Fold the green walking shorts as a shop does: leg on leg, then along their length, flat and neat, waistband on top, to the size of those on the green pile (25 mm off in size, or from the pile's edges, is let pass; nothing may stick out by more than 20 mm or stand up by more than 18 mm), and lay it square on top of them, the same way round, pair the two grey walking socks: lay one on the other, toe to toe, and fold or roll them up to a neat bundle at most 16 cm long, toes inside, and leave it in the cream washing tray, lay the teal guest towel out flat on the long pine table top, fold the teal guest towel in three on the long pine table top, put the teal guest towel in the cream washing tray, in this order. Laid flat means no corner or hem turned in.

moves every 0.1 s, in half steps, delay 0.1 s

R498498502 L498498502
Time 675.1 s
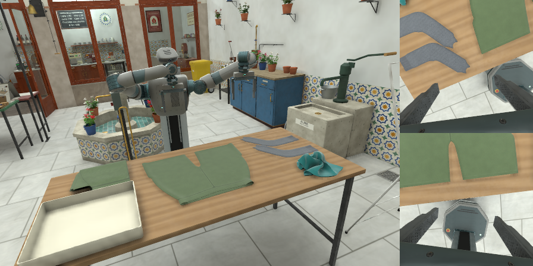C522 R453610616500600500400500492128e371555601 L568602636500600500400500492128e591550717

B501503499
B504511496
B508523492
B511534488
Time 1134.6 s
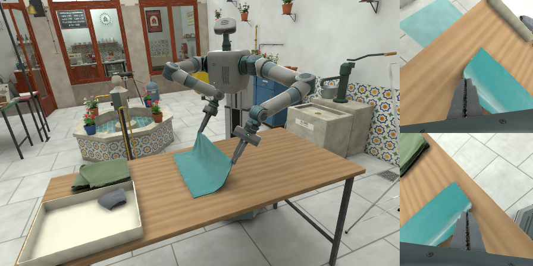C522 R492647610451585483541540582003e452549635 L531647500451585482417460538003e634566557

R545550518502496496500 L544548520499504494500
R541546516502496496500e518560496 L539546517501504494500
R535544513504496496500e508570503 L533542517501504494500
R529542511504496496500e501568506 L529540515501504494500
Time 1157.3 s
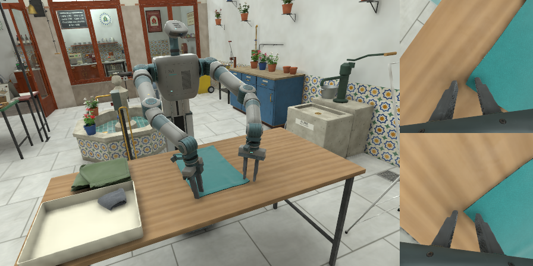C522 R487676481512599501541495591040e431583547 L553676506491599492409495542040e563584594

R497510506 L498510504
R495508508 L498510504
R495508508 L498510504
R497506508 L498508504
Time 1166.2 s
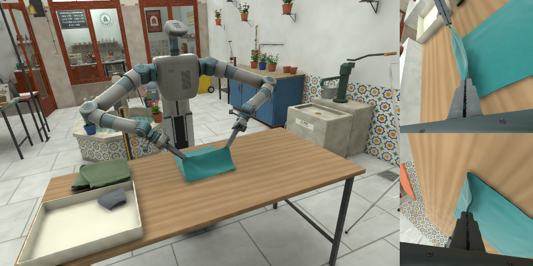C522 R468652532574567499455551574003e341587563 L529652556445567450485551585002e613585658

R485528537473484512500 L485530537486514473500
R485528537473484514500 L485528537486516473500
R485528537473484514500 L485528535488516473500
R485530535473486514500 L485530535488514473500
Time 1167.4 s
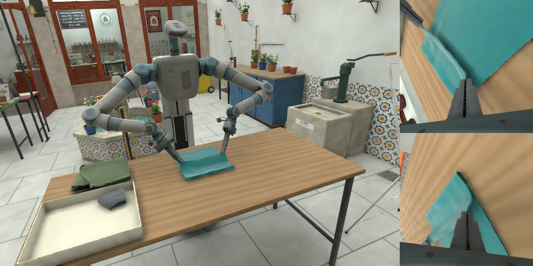C522 R463668546560577480432563537003e340596569 L524668569468577445526563573002e608598661

R495526516483498511500 L495524514494502479500
R495520510485498509500 L495520510495500484500
R497518508487500507500 L497518508495500488500
R497516506490500505500 L497518508497500490500
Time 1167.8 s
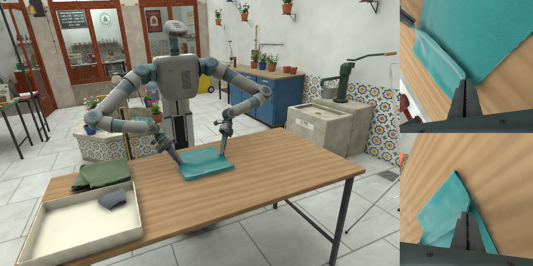C522 R462672548556578473428562530003e341600571 L523672572476578443535562570002e605603660

R497516506490500505500 L497516506495500490500
R497514506492500505500 L497514506
L498510504497498494500
hold
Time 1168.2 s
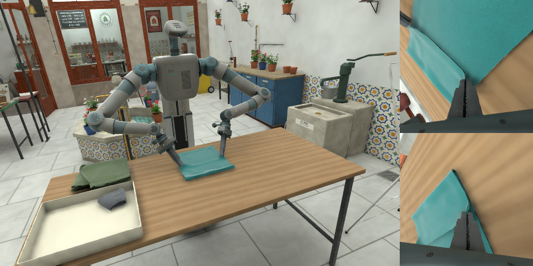C522 R461675549554578469426561527003e342604572 L522675572481578441538562569002e603606660

L500500502
L500498502500500498500
hold
L500498502
hold
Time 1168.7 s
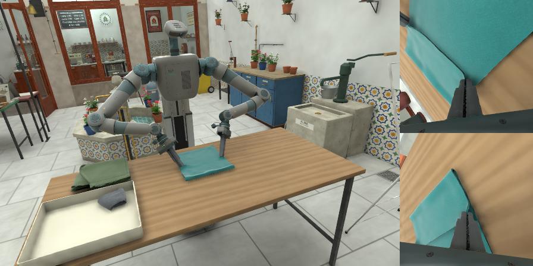C522 R461675549553579468425561526003e343604572 L522675573482578440538561569002e603607660

R498500504504500502500 L500500502506502503500
R497500506512500503500 L500500502512500505500
R495502510518502506500 L500502502517500508500
R495502510522502506511 L498502504521498510511
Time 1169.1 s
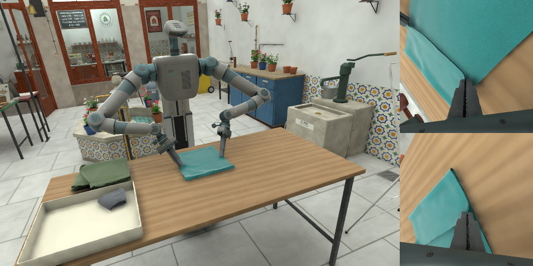C522 R461676550552580470425560529003e343604572 L522676573481580443538560571002e603606660

R497500510518500506500 L498500504517500510500e506474472
R497498506512500503500
R500498504 L500498502
hold
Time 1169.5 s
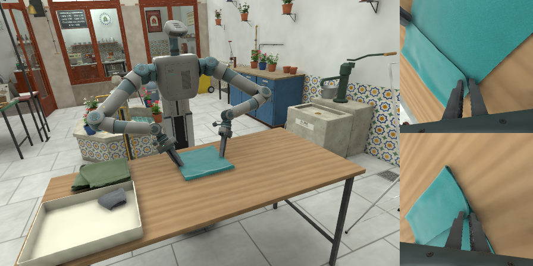C522 R461676551550584477424555534014e344601569 L522676573478584450535555576013e604603656

hold
hold
R492500505502500504500 L503500508504500496500
R481500510505500510500 L508500521510500495500
R471500513507500517500 L511500531517500491500
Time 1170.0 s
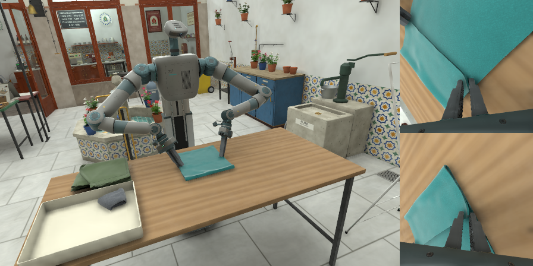C522 R460676551549584478423554535014e344601569 L522676573478584451535554577013e604602656

R464500517508500521500 L515502535521500492500
R462502519510500523500 L517502538521500490500
R462502519510500521500 L517502538521500490500
R469498515509500517500 L515498535517500491500
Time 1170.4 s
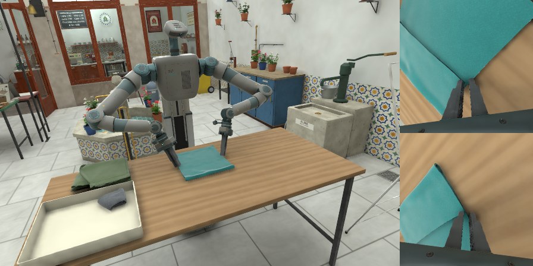C522 R455677553540590482418544537014e345599567 L525676578482590460537544582013e605600654

R473494516 L511494531
R477490512 L510490527
R477490512 L508490523
R483492509 L506492519
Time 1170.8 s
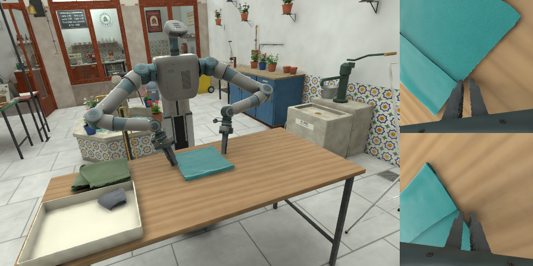C522 R450676555534593485416538538014e344597566 L527676583485593466538538584013e606598653

R489494507
hold
hold
hold
R500496502 L500496502
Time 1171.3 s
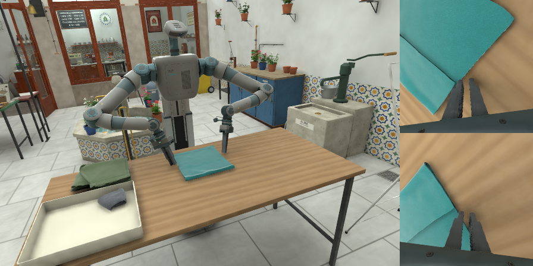C522 R449675556534593485416537538014e342596567 L527675585485593466539538584013e607597655

R500486502e505484494 L500486502e500486498
R500468502e505466494 L500468502e500468498
R500450500e503448494 L500448500e500452496
R500436502e500442496 L500434502e500442496
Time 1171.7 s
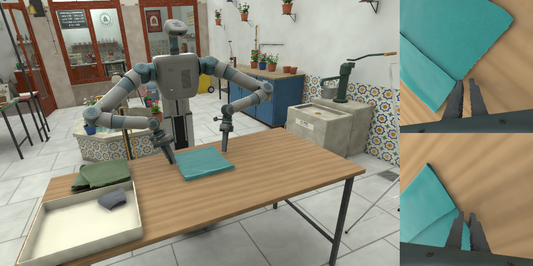C522 R449672556534593485416537538014e342594567 L527673585485593466539538584013e607595655

R498434502e500442498 L500434502e500442496
R500438502e502444498 L500438502e500442498
R500442502e502444498 L500444502e498444498
R500452502e504448500 L500452502e498448500
